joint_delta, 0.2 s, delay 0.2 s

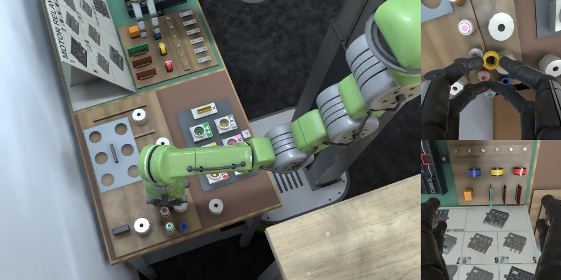R joints 22 -33 90 60 112 157 1, 415 -330 208, 0 0 -100, 0 100 0, 126, tips 18 -74 147, 18 74 147, -18 74 147, -18 -74 147. L joints -5 8 16 90 119 149 107, 504 160 95, 1 0 -100, -95 30 -1, 18, tips 19 17 146, 18 -17 146, -18 -9 144, -18 7 143. Torso joints 775. Base. Camera 513 488 1261, -13 -35 -93, -94 33 1

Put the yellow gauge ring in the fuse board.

R500501499501501499501500 L383338570617419596447485t500495499i500507497m500501500r500501500
